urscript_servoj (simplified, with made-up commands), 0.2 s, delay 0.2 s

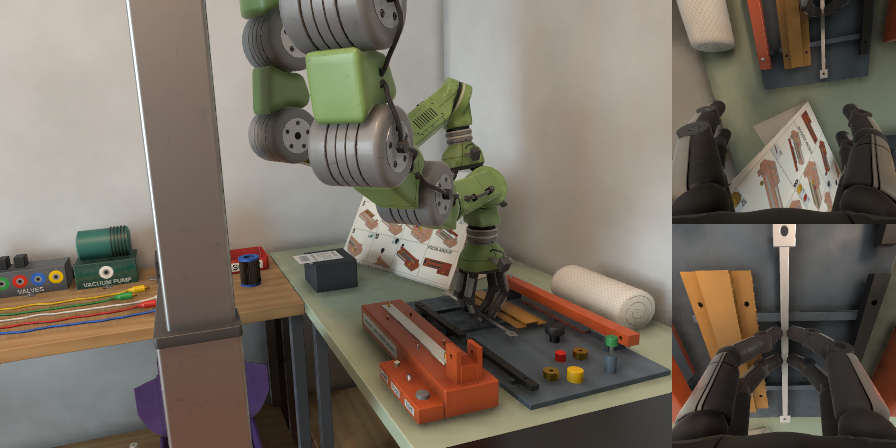R joints -42 9 40 39 146 107 5, 439 124 29, 0 0 -100, -100 -5 0, 3, tips 18 -8 146, 18 11 146, -18 10 146, -18 -9 146. L joints 20 -4 62 59 127 151 94, 517 317 206, 9 -12 -99, -99 12 -11, 126, tips 18 74 147, 18 -74 147, -18 -74 147, -18 74 147. Torso joints 811. Base. Camera -116 -852 472, 25 94 -22, 96 -27 -6
right: servoj([-0.7309, 0.1511, 0.7036, 0.6829, 2.5495, 1.8613, 0.0873])
right: rq_move(249)
right: set_thumb([0.018, -0.008, 0.146])
right: set_index([0.018, 0.011, 0.146])
right: set_middle([-0.018, 0.010, 0.146])
right: set_ring([-0.018, -0.009, 0.146])
left: servoj([0.3480, -0.0707, 1.0802, 1.0303, 2.2086, 2.6365, 1.6441])
left: rq_move(0)
left: set_thumb([0.018, 0.074, 0.147])
left: set_index([0.018, -0.074, 0.147])
left: set_middle([-0.018, -0.074, 0.147])
left: set_ring([-0.018, 0.074, 0.147])
set_torso([0.811])
set_base([0.000, 0.000, 0.0000])

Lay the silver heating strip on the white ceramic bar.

right: servoj([-0.7527, -0.0058, 0.8421, 0.7989, 2.4776, 1.9515, 0.0722])
right: rq_move(255)
right: set_thumb([0.018, 0.001, 0.142])
right: set_index([0.018, -0.004, 0.140])
right: set_middle([-0.018, -0.004, 0.140])
right: set_ring([-0.018, 0.004, 0.140])
left: servoj([0.3478, -0.0758, 1.0844, 1.0329, 2.2069, 2.6386, 1.6426])
